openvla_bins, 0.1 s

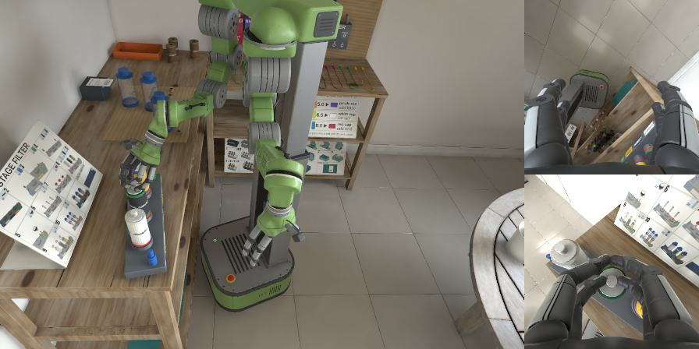R -412 31 1040, -50 86 12, -74 -50 44, 0, tips 18 -7 146, 18 6 146, -18 15 146, -18 -15 147. L 27 188 893, -8 73 68, -81 35 -47, 126, tips 18 74 147, 18 -74 147, -18 -74 147, -18 74 147. Base. Camera 965, 8 -73 -68

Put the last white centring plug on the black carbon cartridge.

128 128 128 128 128 128 0 128 128 128 128 128 128 128 128 128 128 128 128 128 128 128 128 128 128 255 128 128 128 128 128 128 128 128 128 128 128 128 128 128 128
